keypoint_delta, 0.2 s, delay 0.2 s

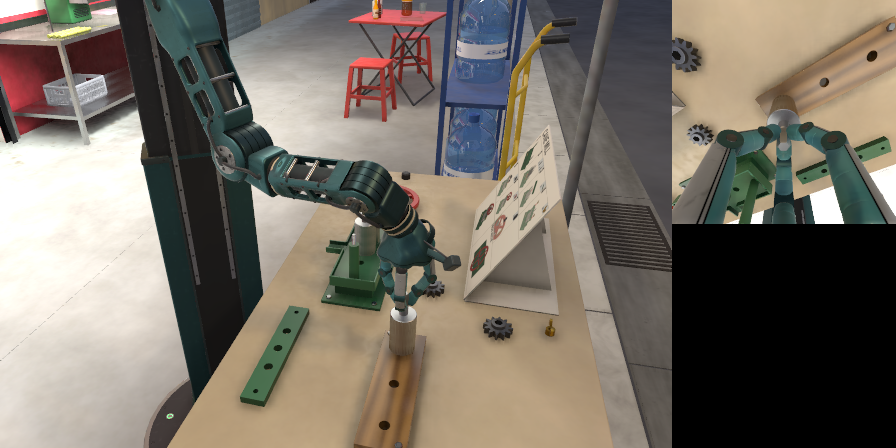R 105 586 756, -1 100 0, -97 0 -25, 7, tips 0 -13 152, 10 6 152, -8 5 152. Base. Camera 719, -1 49 87, 100 2 0

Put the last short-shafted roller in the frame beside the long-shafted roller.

R499464527522500505480500490t500527482i466481470m532482470 B500500500
